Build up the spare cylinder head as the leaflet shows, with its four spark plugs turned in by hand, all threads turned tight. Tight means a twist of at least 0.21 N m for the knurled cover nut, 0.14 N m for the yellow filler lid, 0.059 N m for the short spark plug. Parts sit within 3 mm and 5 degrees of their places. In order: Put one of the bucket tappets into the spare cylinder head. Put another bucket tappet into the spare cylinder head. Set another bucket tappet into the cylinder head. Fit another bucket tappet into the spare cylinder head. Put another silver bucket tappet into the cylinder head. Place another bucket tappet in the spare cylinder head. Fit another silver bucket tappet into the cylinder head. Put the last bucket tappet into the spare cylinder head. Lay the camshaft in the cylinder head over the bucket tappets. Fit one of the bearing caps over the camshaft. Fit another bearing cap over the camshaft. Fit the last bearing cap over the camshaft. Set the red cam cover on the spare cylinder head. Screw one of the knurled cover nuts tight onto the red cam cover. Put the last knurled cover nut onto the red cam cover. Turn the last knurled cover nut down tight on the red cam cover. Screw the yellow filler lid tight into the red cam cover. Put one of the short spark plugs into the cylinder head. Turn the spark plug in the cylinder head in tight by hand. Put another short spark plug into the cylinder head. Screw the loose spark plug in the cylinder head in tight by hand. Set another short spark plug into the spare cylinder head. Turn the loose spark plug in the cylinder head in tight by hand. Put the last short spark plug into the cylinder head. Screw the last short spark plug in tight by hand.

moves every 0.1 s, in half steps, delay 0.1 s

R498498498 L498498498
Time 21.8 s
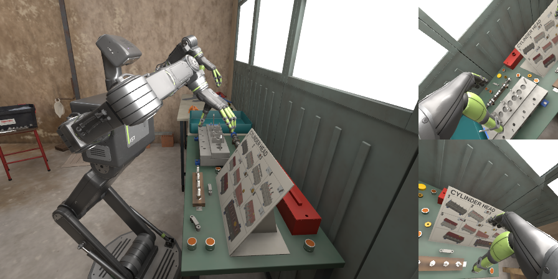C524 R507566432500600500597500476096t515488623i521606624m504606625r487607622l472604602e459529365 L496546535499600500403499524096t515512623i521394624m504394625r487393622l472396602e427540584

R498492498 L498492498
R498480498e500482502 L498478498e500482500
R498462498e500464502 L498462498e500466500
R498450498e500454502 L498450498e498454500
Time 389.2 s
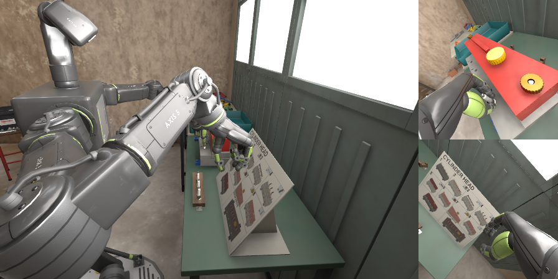C524 R514568367500600500594500535025t515527624i524567626m506567625r490540566l479539560e460546294 L495620510515599502492503400008t515468624i524446625m506443626r490457556l478458551e425555528

L497508500
L497508500
L497506500
L497506500i499503499m499508496
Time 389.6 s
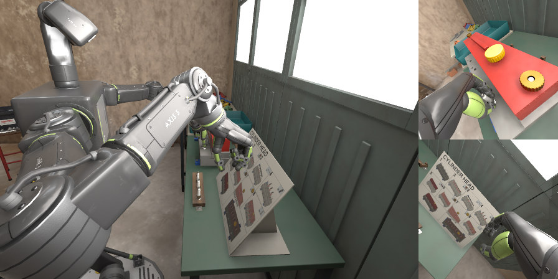C524 R514568367500600500594500535025t515527624i524567626m506567625r490540566l479539560e460546293 L494622510515599502492503400008t515468624i524446625m506443626r490457556l478458551e425556528

hold
L497498500t501487496
Lt501486496i499504499
hold
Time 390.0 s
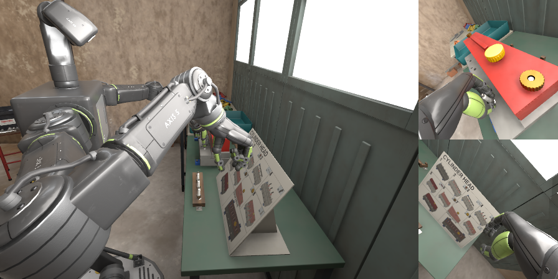C524 R514568367500600500594500535025t515527624i524567626m506567625r490540566l479539560e460546294 L494622510515599502492503400008t516467624i523446625m505443626r490457556l478458551e425556528

L497498500
Lm500509496
hold
Lt500491498i500503499m500506498
Lt500497499i500501499m500502499
Lt500501500i500499500m500499500
Lt500503500i500496500m500497500
Lt500505500i500493500m500493500
Lt500511500i500485500m500487499r500501502l500501501
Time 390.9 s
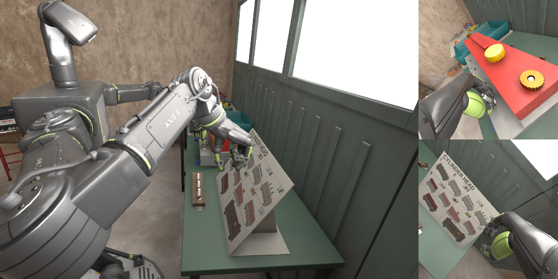C524 R514568367500600500594500535025t515527624i524567626m506567625r490540566l479539560e460546294 L494622510515599502492503400011t516469625i524444625m506441626r490457556l478458551e425556528

Lt500507500i500488500m500490499r500502506l500502505
Lt500503500m501495500r500502505l500502504
Li500498500r500502507l501501506
hold
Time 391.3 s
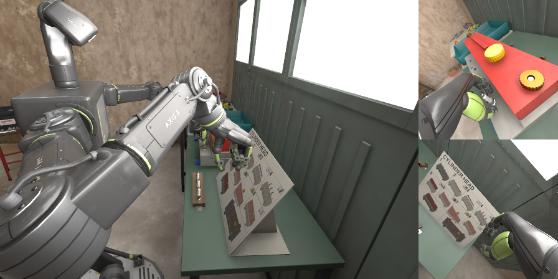C524 R514568367500600500594500535025t515527624i524567626m506567625r490540566l479539560e460546294 L494622510515599501492503400032t516477625i524431625m506430625r490459560l478460554e425556528

Lr500501504l501500504
Lr500500502
L498498503498498499500
L501498508498488493500l500500501
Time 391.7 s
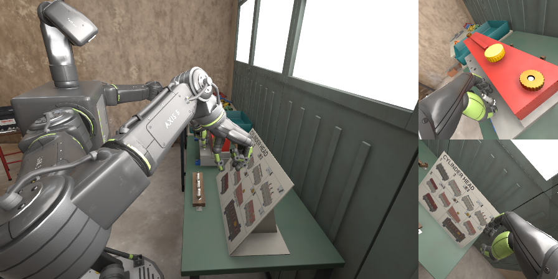C524 R514568367500600500594500535025t515527624i524567626m506567625r490540566l479539560e460546293 L494622510515599502492503400031t516476625i524430625m507431626r490460565l479461559e425556528

L499500514496478485500r500500501
L486500515496478485500
L474498515498482489500
L474498518499490494500t499499500
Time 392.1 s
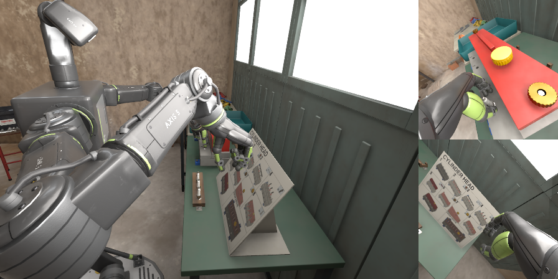C524 R514569367500600500594500535025t515527624i524567626m506567625r490540566l479539560e460546293 L494622512523597502504501400031t516477625i524430625m507431626r490460566l479461560e424558529

L482498521t498496499
L494498528t498493499
L500500530t499491498
L490500533t502489499
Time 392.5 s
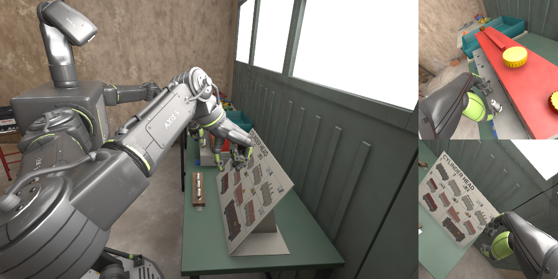C524 R514568367500600500594500535025t515527624i524567626m506567625r490540566l479539560e460546293 L491622515525597502508500400037t512483625i524430625m507431626r490460566l479461560e420558531

L478498519t505490499
L482498464t503497500e508496496
L497498428t501502500e541500476
L526496452
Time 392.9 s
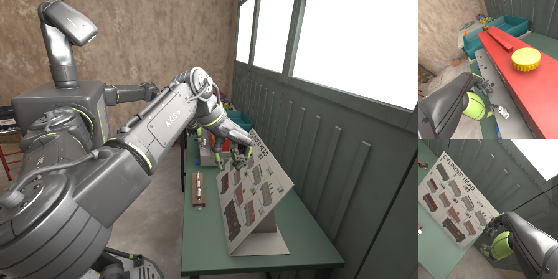C524 R514568368500600500594500535025t515527624i524567626m506567625r490540566l479539560e460546294 L488622516526597502508500400026t515472624i524430625m507431626r490460566l479461560e418558532

L541498499t500503501
L520498517
L488500519
L477498520
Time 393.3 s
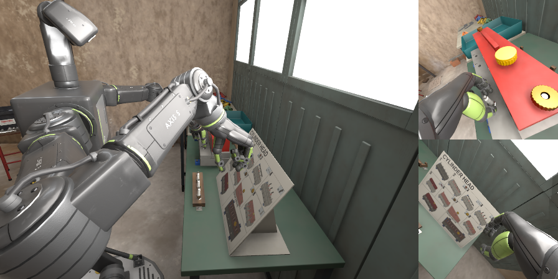C524 R515569367500600500594500535025t515527624i524567626m506567625r490540566l479539560e460546294 L494622511525597503508500400030t515476625i524430625m507431626r490460566l479461560e424558528

L480498523t499497499
L492500527t499494499
L500500530t500491498
L490498533t503490498
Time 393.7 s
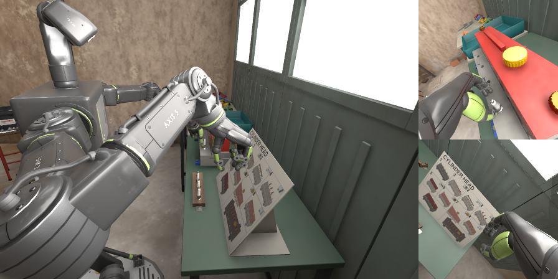C524 R514568367500600500594500535025t515527624i524567626m506567625r490540566l479539560e460546293 L491622515525597502508500400037t512483625i524430625m507431626r490460566l479461560e420558531

L480498520t505490499
L481498466t503497500e508496496
L495498426t501501501
L526498452t500503501
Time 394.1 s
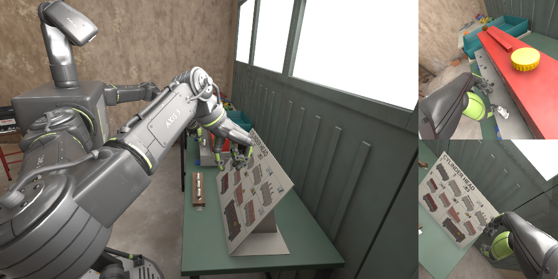C524 R515569368500600500594500535025t515527624i524567626m506567625r490540566l479539560e460546294 L488622518525597502509500400027t515472623i524430625m507431626r490460566l479461560e418558532

L541498499
L518498519t500502500
L487498520
L477498520
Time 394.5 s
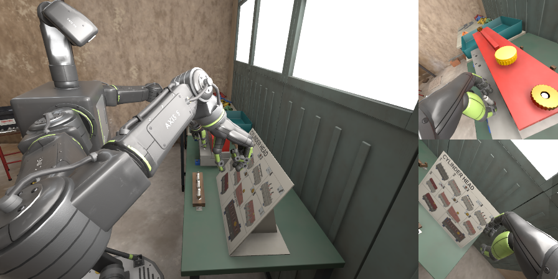C524 R515569367500600500594500535025t515527624i524567626m506567625r490540566l479539560e460546294 L494622511525597503508500400030t515476625i524430625m507431626r490460566l479461560e424558528

L482498524
L492498527t498494499
L500500530t499491499
L490500533t502489499
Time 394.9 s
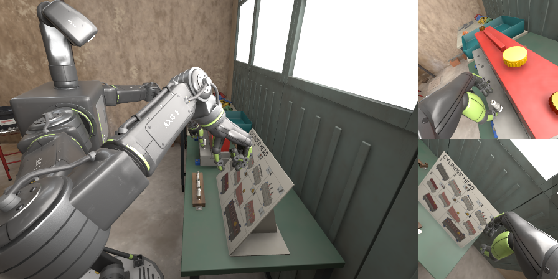C524 R514568367500600500594500535025t515527624i524567626m506567625r490540566l479539560e460546293 L491622515525597502508500400037t512483625i524430625m507431626r490460566l479461560e420558531

L478498519t505489499e482492511
L481498466t503496500e508494496
L495498426t501502500
L526498452
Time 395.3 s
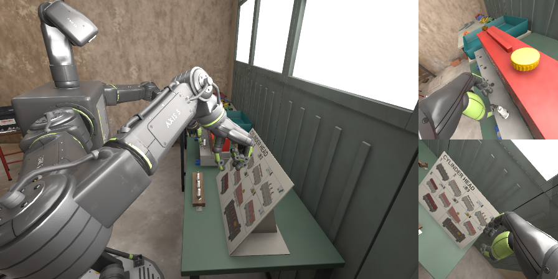C524 R514568368500600500594500535025t515527624i524567626m506567625r490540566l479539560e460546294 L488622516525597502508500400026t515472624i524430625m507431626r490460566l479461560e418557532

L541498499
L518498519
L487500520
L477498520
